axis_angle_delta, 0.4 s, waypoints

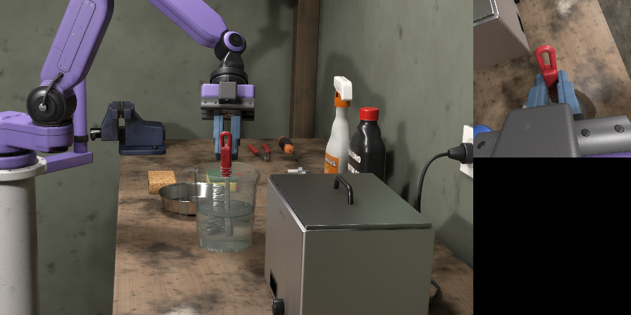R 514 84 1073, 38 -51 -77, -81 -59 0, 17. Camera 1337 -971 1379, -59 77 -23, 79 61 2

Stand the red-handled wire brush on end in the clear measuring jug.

position: -0.1 0.2 -0.9; rotation: 0.75 0.64 0.20 0.2; gripper: 0.0
